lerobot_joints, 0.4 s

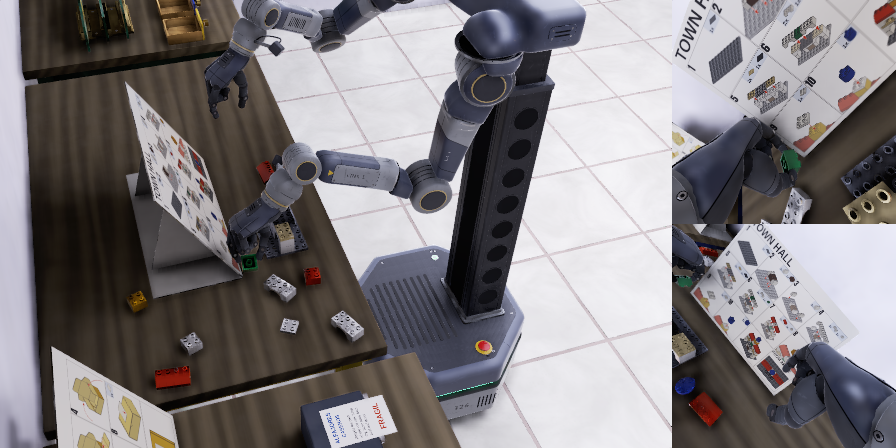R joints 43 48 -59 103 39 -85 13, 524 -161 184, 0 0 -100, 94 35 0, 35, tips 15 12 124, 15 81 126, 6 44 75, -9 40 66, -21 39 59. L joints -16 20 13 91 -16 -69 -5, 561 204 64, 6 23 -97, -100 5 -5, 15, tips 15 -27 124, 16 -70 125, 7 -44 64, -10 -42 58, -21 -41 52. Torso joints 572. Base. Camera 732 1346 1243, -22 -69 -69, -96 29 1
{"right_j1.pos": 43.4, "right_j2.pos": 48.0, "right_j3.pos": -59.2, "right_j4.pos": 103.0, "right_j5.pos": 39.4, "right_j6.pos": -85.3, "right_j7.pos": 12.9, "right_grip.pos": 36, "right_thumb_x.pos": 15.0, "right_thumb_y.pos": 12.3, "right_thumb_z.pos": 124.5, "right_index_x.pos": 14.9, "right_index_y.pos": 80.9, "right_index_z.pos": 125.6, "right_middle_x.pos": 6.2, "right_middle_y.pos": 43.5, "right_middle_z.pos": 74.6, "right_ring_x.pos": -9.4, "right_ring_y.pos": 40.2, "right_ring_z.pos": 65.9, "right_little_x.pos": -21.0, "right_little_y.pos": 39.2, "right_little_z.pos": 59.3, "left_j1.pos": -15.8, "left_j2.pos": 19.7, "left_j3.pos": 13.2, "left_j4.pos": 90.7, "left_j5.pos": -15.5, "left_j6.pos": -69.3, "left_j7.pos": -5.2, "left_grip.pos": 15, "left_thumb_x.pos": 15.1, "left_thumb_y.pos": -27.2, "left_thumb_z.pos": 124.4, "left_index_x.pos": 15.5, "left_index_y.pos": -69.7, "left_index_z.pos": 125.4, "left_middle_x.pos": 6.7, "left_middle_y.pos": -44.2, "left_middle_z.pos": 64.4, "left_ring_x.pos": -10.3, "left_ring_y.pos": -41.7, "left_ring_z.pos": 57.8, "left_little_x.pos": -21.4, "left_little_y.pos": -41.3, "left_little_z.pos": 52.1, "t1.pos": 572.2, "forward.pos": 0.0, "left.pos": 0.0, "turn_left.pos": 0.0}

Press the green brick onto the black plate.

{"right_j1.pos": 43.3, "right_j2.pos": 48.0, "right_j3.pos": -59.2, "right_j4.pos": 103.0, "right_j5.pos": 39.4, "right_j6.pos": -85.3, "right_j7.pos": 12.9, "right_grip.pos": 37, "right_thumb_x.pos": 15.0, "right_thumb_y.pos": 11.7, "right_thumb_z.pos": 124.5, "right_index_x.pos": 15.0, "right_index_y.pos": 81.1, "right_index_z.pos": 125.6, "right_middle_x.pos": 5.7, "right_middle_y.pos": 43.5, "right_middle_z.pos": 74.3, "right_ring_x.pos": -9.4, "right_ring_y.pos": 40.2, "right_ring_z.pos": 66.0, "right_little_x.pos": -21.6, "right_little_y.pos": 39.3, "right_little_z.pos": 58.7, "left_j1.pos": -9.5, "left_j2.pos": 22.3, "left_j3.pos": 19.6, "left_j4.pos": 88.8, "left_j5.pos": 1.0, "left_j6.pos": -69.3, "left_j7.pos": -7.4, "left_grip.pos": 0, "left_thumb_x.pos": 15.7, "left_thumb_y.pos": -32.7, "left_thumb_z.pos": 122.8, "left_index_x.pos": 16.2, "left_index_y.pos": -63.2, "left_index_z.pos": 124.2, "left_middle_x.pos": 6.7, "left_middle_y.pos": -44.3, "left_middle_z.pos": 64.3, "left_ring_x.pos": -10.5, "left_ring_y.pos": -41.9, "left_ring_z.pos": 57.6, "left_little_x.pos": -20.9, "left_little_y.pos": -41.3, "left_little_z.pos": 52.0, "t1.pos": 572.2, "forward.pos": 0.0, "left.pos": 0.2, "turn_left.pos": 0.0}
